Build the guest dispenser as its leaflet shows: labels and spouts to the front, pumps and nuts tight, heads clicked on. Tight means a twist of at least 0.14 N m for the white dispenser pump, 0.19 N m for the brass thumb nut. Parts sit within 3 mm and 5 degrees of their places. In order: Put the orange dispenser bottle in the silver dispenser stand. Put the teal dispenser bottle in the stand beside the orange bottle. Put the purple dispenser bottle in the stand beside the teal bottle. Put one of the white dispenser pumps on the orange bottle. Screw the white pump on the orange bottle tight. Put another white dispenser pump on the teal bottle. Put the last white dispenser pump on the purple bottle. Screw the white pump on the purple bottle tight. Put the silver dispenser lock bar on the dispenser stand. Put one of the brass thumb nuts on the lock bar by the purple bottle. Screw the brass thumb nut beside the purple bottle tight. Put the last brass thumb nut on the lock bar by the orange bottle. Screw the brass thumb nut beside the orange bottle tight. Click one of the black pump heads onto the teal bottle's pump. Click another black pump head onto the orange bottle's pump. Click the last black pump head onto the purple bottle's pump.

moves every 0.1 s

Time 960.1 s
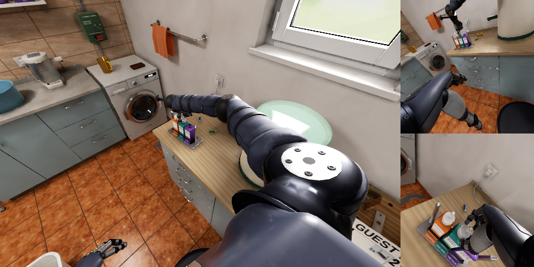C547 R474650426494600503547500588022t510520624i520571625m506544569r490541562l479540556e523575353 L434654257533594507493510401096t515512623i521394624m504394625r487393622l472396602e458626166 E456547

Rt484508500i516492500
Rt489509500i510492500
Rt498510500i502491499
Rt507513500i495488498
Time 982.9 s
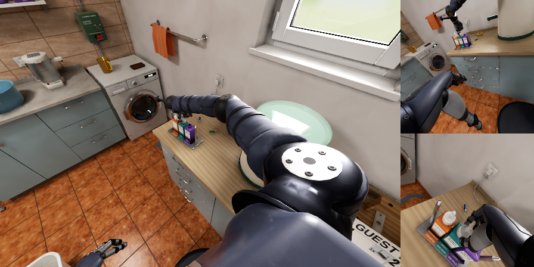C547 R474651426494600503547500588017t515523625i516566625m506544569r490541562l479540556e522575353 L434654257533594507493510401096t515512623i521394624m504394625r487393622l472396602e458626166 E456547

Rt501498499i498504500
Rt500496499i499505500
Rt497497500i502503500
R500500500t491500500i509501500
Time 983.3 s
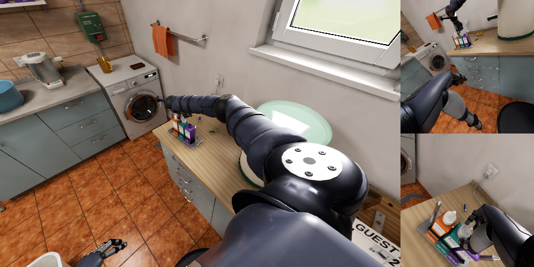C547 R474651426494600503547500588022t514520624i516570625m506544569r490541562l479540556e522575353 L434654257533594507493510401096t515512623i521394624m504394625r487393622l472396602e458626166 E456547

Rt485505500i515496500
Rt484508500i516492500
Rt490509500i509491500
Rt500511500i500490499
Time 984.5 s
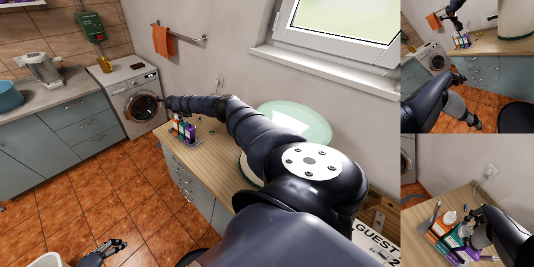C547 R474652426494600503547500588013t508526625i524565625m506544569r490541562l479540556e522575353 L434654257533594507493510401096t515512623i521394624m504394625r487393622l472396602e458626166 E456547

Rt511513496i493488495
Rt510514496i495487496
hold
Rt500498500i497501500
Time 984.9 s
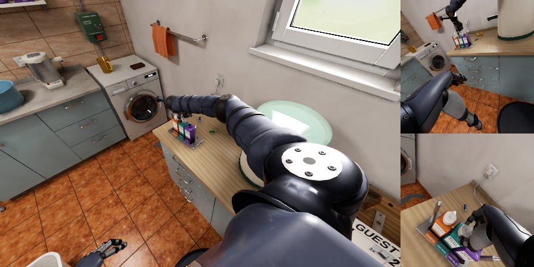C547 R474652426494600503547500588015t517525624i516567625m506544569r490541562l479540556e522575353 L434654257533594507493510401096t515512623i521394624m504394625r487393622l472396602e458626166 E456547

Rt499495500i499504500
Rt497495500i500504500
Rt492498500i506502500
Rt486502500i513498500
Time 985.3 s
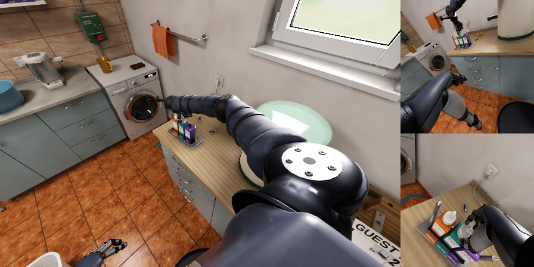C547 R474652426494600503547500588022t513520625i517571625m506544569r490541562l479540556e522575353 L434654257533594507493510401096t515512623i521394624m504394625r487393622l472396602e458626166 E456547

Rt483507500i516493500
Rt488509499i512492499
Rt496510499i503491499
Rt506512499i496488498
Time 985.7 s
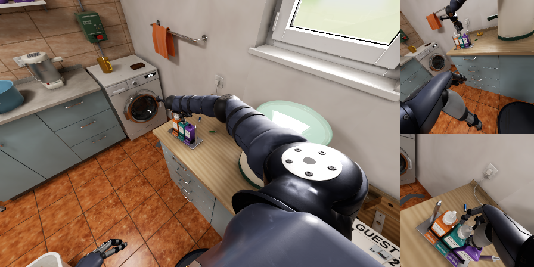C547 R474652426494600503547500588007t497530624i532561625m506544569r490541562l479540556e522575353 L434654257533594507493510401096t515512623i521394624m504394625r487393622l472396602e458626166 E456547

Rt510514499i492486497
R500501500t512508500i493490497
Rt512508500
Rt512508499i493491496
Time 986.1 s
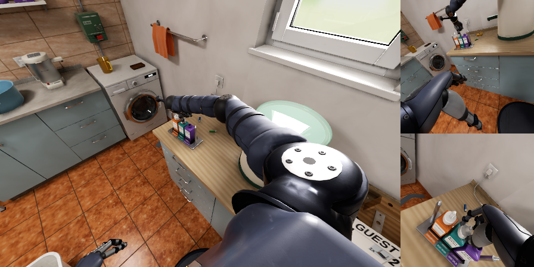C547 R474651426494600503547500588008t500529625i529560625m506544569r490541562l479540556e522575353 L434654257533594507493510401096t515512623i521394624m504394625r487393622l472396602e458626166 E456547

Rt513509498i493491496
Rt513510497i492491495
Rt514512497i493491496
Rt513513496i493490496
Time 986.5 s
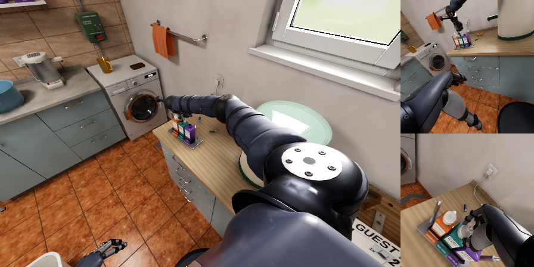C547 R474652426494600503547500588015t508525625i522564625m506544569r490541562l479540556e522575353 L434654257533594507493510401096t515512623i521394624m504394625r487393622l472396602e458626166 E456547

Rt512515496i495489496
Ri497488496
Rt503500499i497502500
Rt501497499i498504500
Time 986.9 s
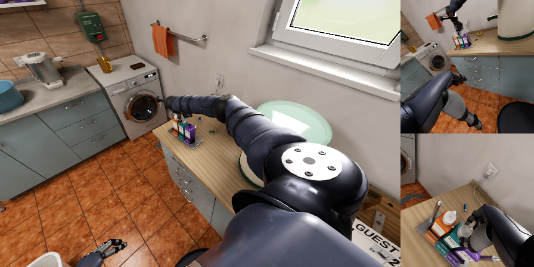C547 R474652426494600503547500588018t515523624i516567625m506544569r490541562l479540556e522575353 L434654257533594507493510401096t515512623i521394624m504394625r487393622l472396602e458626166 E456547

Rt500496499i499505500
Rt496498500i503503500
Rt489501500i510500500
Rt484506500i515495500
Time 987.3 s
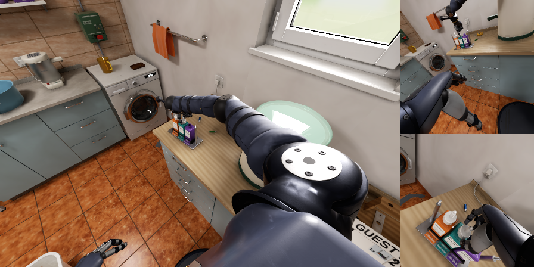C547 R474652426494600503547500588022t510520624i519570625m506544569r490541562l479540556e522575353 L434654257533594507493510401096t515512623i521394624m504394625r487393622l472396602e458626166 E456547

Rt485508500i515492500
Rt492509500i507491500
Rt502511500i499490499
Rt510514500i493487497
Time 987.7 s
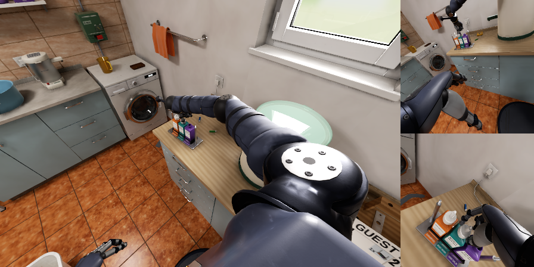C547 R474652426494600503547500588006t498531624i532559625m506544569r490541562l479540556e522575353 L434654257533594507493510401096t515512623i521394624m504394625r487393622l472396602e458626166 E456547

Rt511513499i492487496
Rt512508500i493490497
Rt512507499i493491496
Rt513508499i493491496
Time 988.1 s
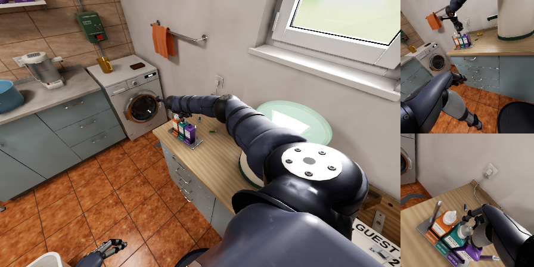C547 R474652426494600503547500588009t501529625i529561625m506544569r490541562l479540556e522575353 L434654257533594507493510401096t515512623i521394624m504394625r487393622l472396602e458626166 E456547

Rt513509497i492491495
Rt514511497i493490496
Rt514512497i493489496
Rt512514496i494489496
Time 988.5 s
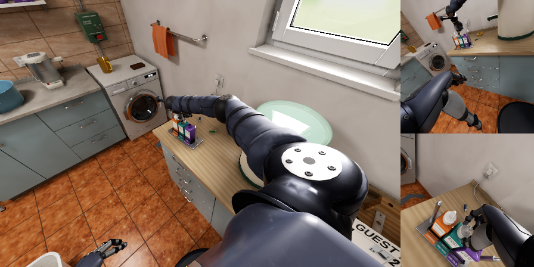C547 R474652426494600503547500588015t510524625i521565625m506544569r490541562l479540556e522575352 L434654257533594507493510401096t515512623i521394624m504394625r487393622l472396602e458626166 E456547

Rt511515496i495488496
hold
Rt502498499i498503500
Rt500496499i499506500
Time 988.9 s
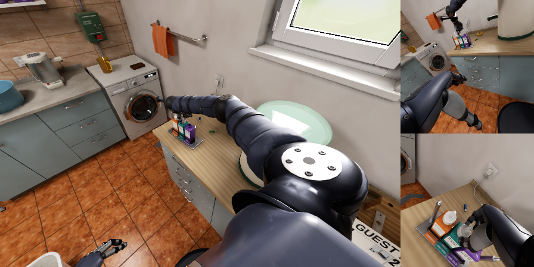C547 R474652426494600503547500588017t516523625i515566625m506544569r490541562l479540556e522575352 L434654257533594507493510401096t515512623i521394624m504394625r487393622l472396602e458626166 E456547

Rt497496499i501505500
Rt492499500i508502500
Rt485503500i514497500
Rt484508500i516492500
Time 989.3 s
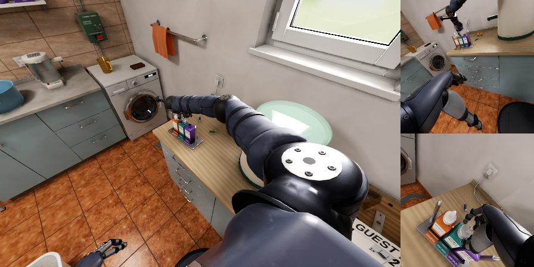C547 R474652426494600503547500588020t504522624i526569625m506544569r490541562l479540556e522575353 L434654257533594507493510401096t515512623i521394624m504394625r487393622l472396602e458626166 E456547

Rt489509500i510491500
Rt498511500i501490499
Rt507513499i494488497
Rt511514499i492487496
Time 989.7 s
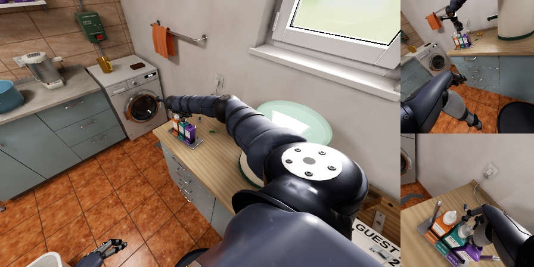C547 R474652426494600503547500588005t498532624i531560625m506544569r490541562l479540556e522575353 L434654257533594507493510401096t515512623i521394624m504394625r487393622l472396602e458626166 E456547

Rt512508500i494490497
Rt512507500i494490497
Rt513507499i493491496
Rt513508498i492491496
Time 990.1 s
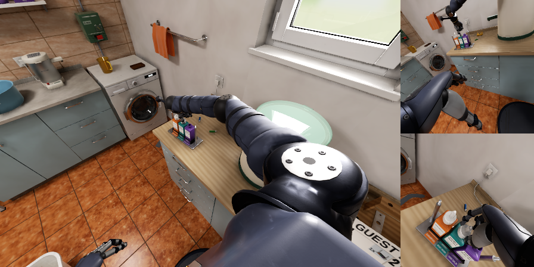C547 R474652426494600503547500588009t502528625i528561625m506544569r490541562l479540556e522575353 L434654257533594507493510401096t515512623i521394624m504394625r487393622l472396602e458626166 E456547

R500501500t513510497i492491495
Rt513512497i493490496
Rt512513496i493489496
Rt511514496i494488496
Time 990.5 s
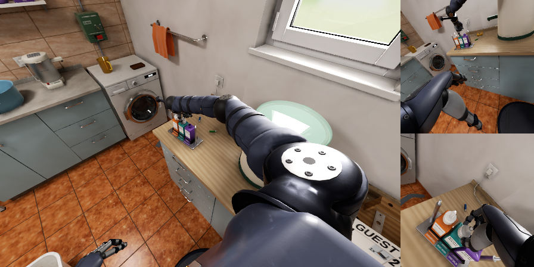C547 R474652426494600503547500588015t510524625i521565625m506544569r490541562l479540556e522575353 L434654257533594507493510401096t515512623i521394624m504394625r487393622l472396602e458626166 E456547

Rt509515496
Rt503500499i497502500
Rt501497499i499505500
Rt499497499i500506500
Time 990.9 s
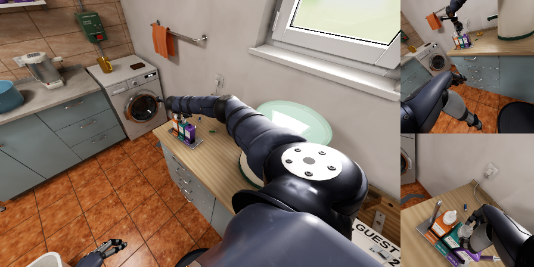C547 R474652426494600503547500588019t515522624i515568625m506544569r490541562l479540556e522575352 L434654257533594507493510401096t515512623i521394624m504394625r487393622l472396602e458626166 E456547

Rt495498500i505503500
Rt488501500i512499500
Rt483506500i516494500
Rt485509500i513492500
